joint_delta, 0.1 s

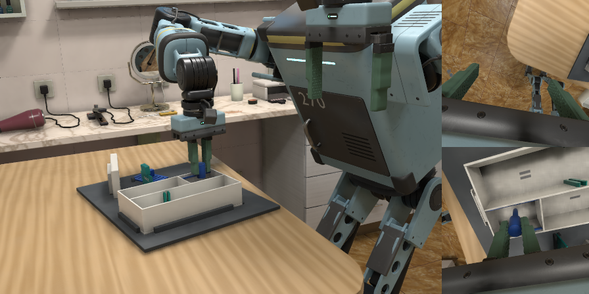R joints 133 13 -109 98 -77 73 -12, 465 -14 922, 1 -1 -100, 100 4 0, 19. L joints 3 124 37 98 121 -94 27, 452 405 1133, 0 0 -100, 0 -100 0, 110. Torso joints 403. Base. Camera 926 882 1252, -48 -83 -27, -86 51 -4

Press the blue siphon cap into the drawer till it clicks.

R489498493500487491504481
